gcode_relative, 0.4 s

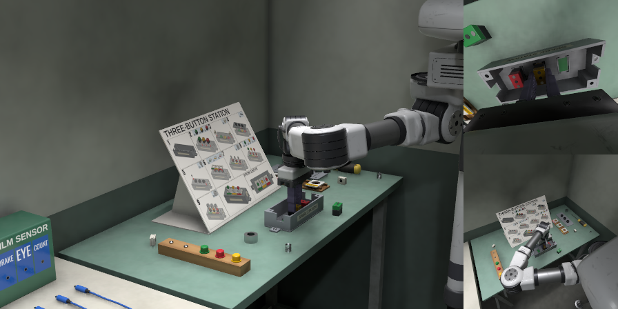R 596 54 35, -1 0 -100, 0 100 0, 19. Camera -208 1552 675, 54 -80 -28, -83 -56 -1

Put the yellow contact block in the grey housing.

G91 G1 X0.0 Y0.1 Z-2.4 A0.0 B0.0 C0.0 S0.0
